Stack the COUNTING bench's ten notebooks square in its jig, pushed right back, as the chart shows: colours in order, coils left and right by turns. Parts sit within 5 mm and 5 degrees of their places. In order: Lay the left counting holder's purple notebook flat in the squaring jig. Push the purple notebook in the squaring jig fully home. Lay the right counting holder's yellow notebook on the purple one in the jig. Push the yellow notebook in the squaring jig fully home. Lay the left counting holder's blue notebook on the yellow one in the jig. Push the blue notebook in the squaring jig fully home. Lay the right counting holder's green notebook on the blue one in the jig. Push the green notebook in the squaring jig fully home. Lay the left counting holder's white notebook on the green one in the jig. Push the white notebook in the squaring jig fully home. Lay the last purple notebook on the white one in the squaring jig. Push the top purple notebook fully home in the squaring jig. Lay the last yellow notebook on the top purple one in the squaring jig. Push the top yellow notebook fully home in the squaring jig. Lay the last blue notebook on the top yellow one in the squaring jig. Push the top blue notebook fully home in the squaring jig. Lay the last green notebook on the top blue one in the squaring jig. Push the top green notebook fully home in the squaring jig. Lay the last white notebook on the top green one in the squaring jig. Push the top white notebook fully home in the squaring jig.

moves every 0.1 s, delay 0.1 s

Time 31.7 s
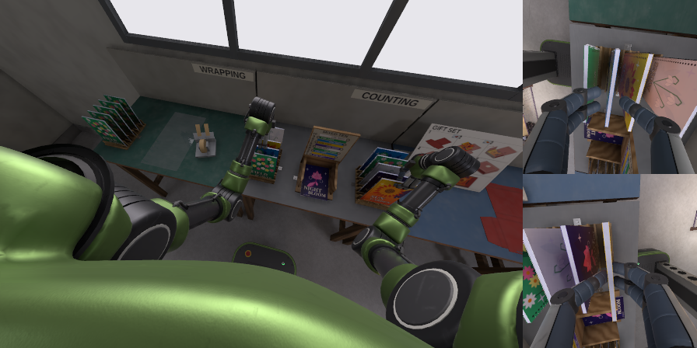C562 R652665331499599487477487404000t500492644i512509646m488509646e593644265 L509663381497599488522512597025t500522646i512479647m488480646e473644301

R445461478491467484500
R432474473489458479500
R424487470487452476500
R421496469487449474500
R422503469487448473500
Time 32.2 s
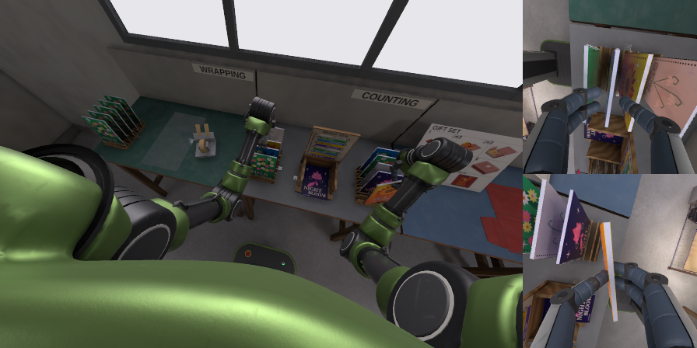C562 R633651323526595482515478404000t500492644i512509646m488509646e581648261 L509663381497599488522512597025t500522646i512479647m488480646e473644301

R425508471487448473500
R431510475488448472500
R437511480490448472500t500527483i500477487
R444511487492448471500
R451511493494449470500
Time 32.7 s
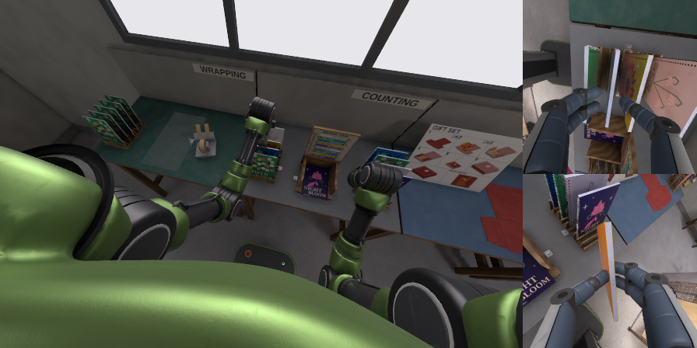C562 R606654314566575501559449437000t500492644i512510646m488509647e562655235 L509663381497599488522512597025t500522646i512479647m488480646e474644301

R457510499496449469500
R462509503497449469500
R465509505498448469500
R466509506499448468500
R465512506499448468500t500526485i500476487m500474486
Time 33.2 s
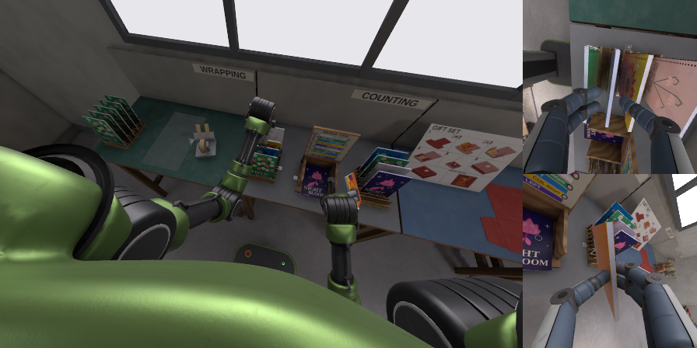C562 R589657315575546548559421484000t500493643i512510646m488510647e565650206 L509663382497599488522512597025t500522646i512479647m488480646e474644301

R464516505499449469500
R465522503498452471500
R468525502497457474500
R474524500497466480500
R481520500497476486500t500525485i500475486m500473485
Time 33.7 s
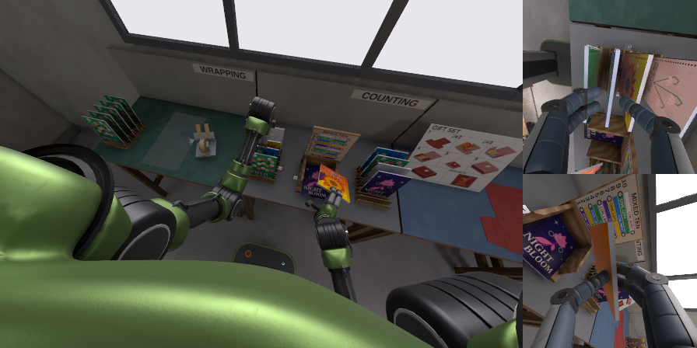C562 R576663319542523588522404515000t500493643i512510646m488510647e570641187 L509663382497599488522512597025t500522646i512479647m488480646e474644302

R488513499498486492500
hold
R497502499500497498500
hold
hold
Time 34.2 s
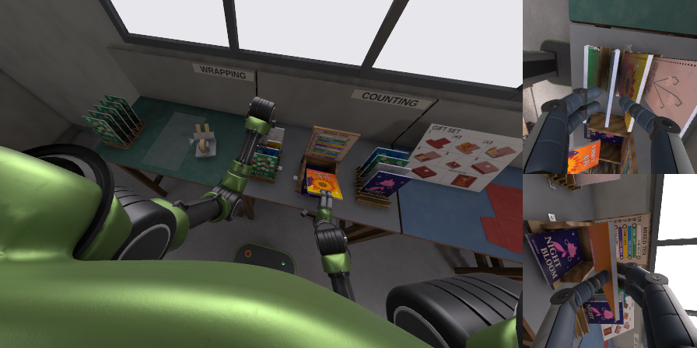C562 R570669319525522594506402521000t500493643i512510646m488510647e569640184 L509663382497599488522512597025t500522646i512479647m488480646e474644301

hold
hold
hold
Rt500524486i500474485
R500499499
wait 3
R500505500501501499500
R500512500500502499500
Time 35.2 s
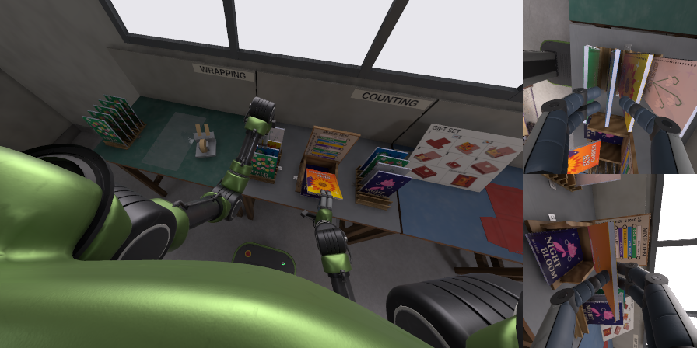C562 R570669319524522595505402521000t500493643i512510646m488510647e569640184 L509663382497599488522512597025t500522646i512479647m488480646e474644301

R500526501
R500539501
R500550502
R501555503498500500500
R502555506495500501500
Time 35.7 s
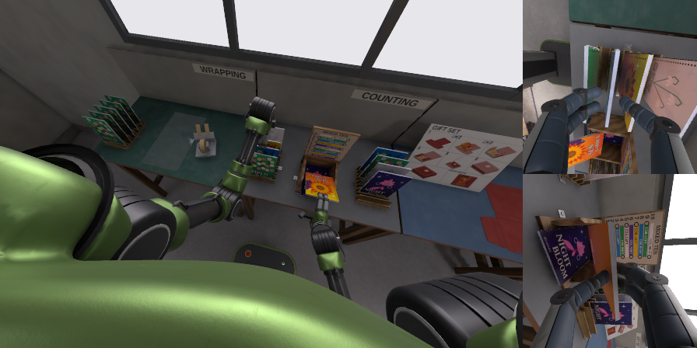C562 R571681320526522594505402521000t500493643i512510646m488510647e569641186 L509663382497599488522512597025t500522646i512479647m488480646e474644301

R503553509491500503500t500524487m500472484
R505549512487500504500
R506545515484501505500
R506540516482501506500
R506534516481500506500t500526485i500476486m500474485
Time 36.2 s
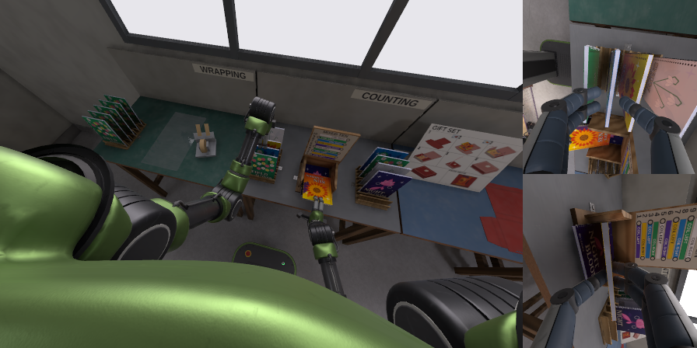C562 R573702324525535590509406534000t500491645i512508645m488508646e565646194 L509663382497599488522512597025t500522646i512479647m488480646e474644302

R505526513484500505500
R504517509487500504500t500528483i500478488m500476487
R502509505
Rt500530482i500480489m500478488
R500502500
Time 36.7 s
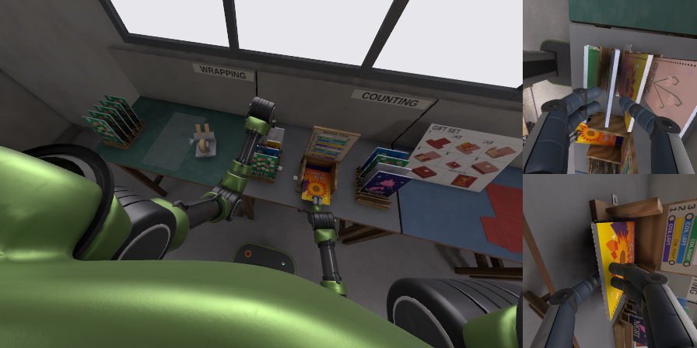C562 R574711328523552582514414550002t500488646i512507644m488507645e562650206 L509663382497599488522512597025t500522646i512479647m488480646e474644301

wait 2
Rt500531481i500481490
R500501500t500525487i500486493m500484492
R501505502498500501500t500509497i500495498m500494498
R501509504t500499500i500501500m500501500
R502511505t500498499i500502500m500502500
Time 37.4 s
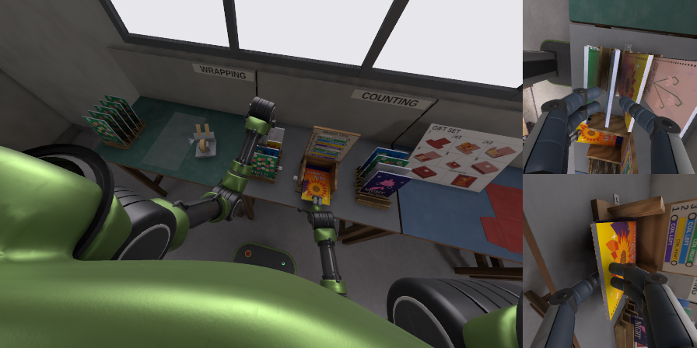C562 R574712329523552582514415550003t500487647i512507644m488507645e562650207 L509663382497599488522512597025t500522646i512479647m488480646e474644301

R500511504t500497499i500504500m500504500
R497507502499499500500t500497499i500505500m500505500
R493504501500498500500t500494499i500510502m500510501
R486500499500498500500t500495499i500508502
R480500496500498500500t500497499i500506502m500506501
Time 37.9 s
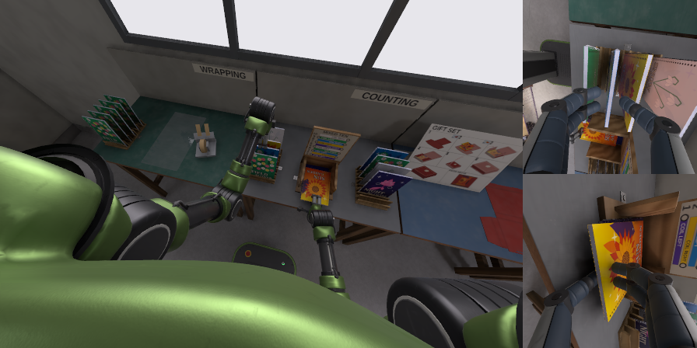C562 R574715330522554581514416552014t500481646i512512644m488512645e561651209 L509663382497599488522512597025t500522646i512479647m488480646e474644301

R474500492i500503501
R472500490
R475499491
R481497493
R491493493t500498501
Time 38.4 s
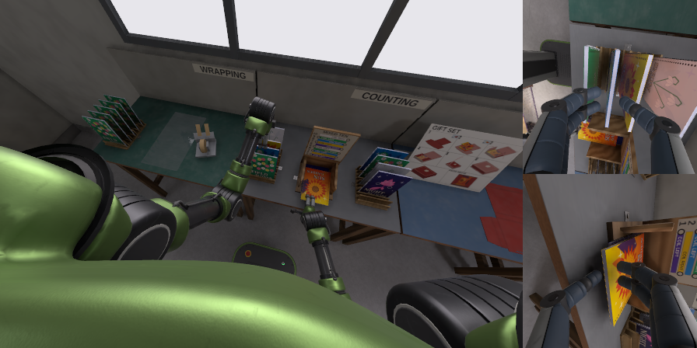C562 R565715328521554581513416552021t500480645i512518646m488518646e565651208 L509663382497599488522512597025t500522646i512479647m488480646e474644301

R500489492
R504489493t500501500
hold
hold
hold
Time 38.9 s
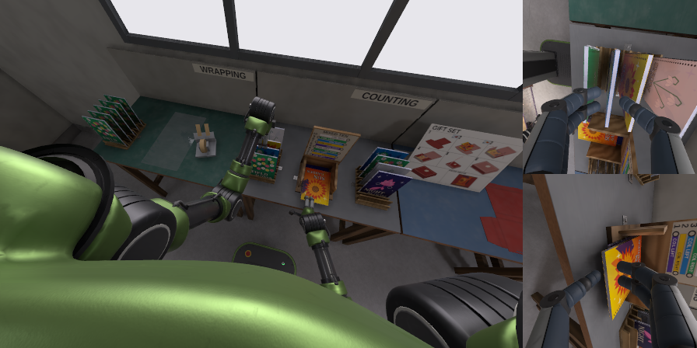C562 R564712326521554582513416552022t500479645i512518646m488518646e566650205 L509663382497599488522512597025t500522646i512479647m488480646e474644301

hold
R501500505 L498509499t500495500i500505500m500504500
R503500511 L497517499t500494500i500506500m500505500
R504500517 L497523499i500506500
R504499519 L498522499t500494500i500506500m500505500
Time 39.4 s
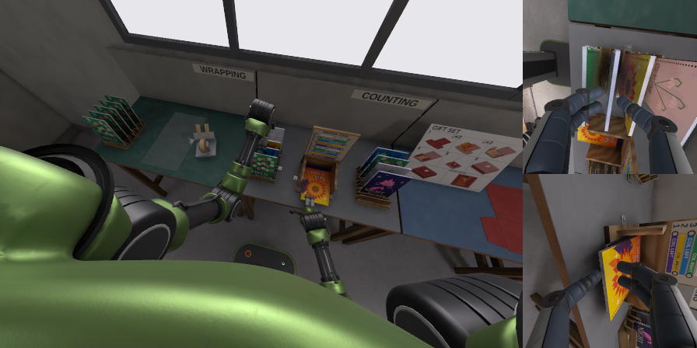C562 R565712327521554582513416552022t500480645i512518646m488518646e566650206 L509666382497599488522512597017t500518646i512483647m488483647e473645301

R504499519 L498518499t500494500i500506500m500505500
R504499518 L499513498t500494500i500506500m500505500
R504499515 L499507498t500494500i500506500m500505500
R503500512 L500504498t500494500i500507499m500505500
R501500508 L500503498t500498499i500503499m500501500
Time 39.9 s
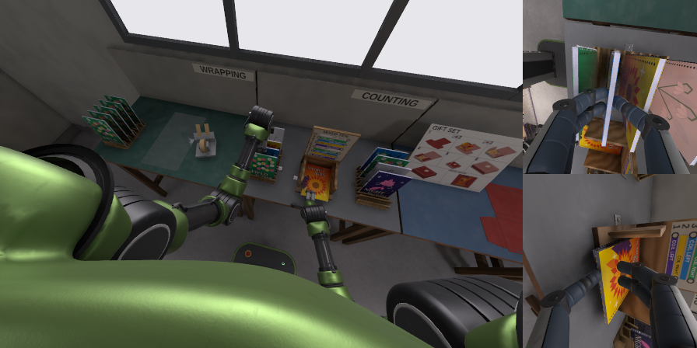C562 R566712334521554582513416552022t500480645i512518646m488518646e564652213 L509672381497599488522512597004t500511646i512490648m488489647e472646298

L500503499t500487493i500511495m500509496
R500499503 L500502499t500476486i500519490m500517491
Rt500501501 L500499499t500469479i500526485m500524487
L499491499t500470481
L499481499
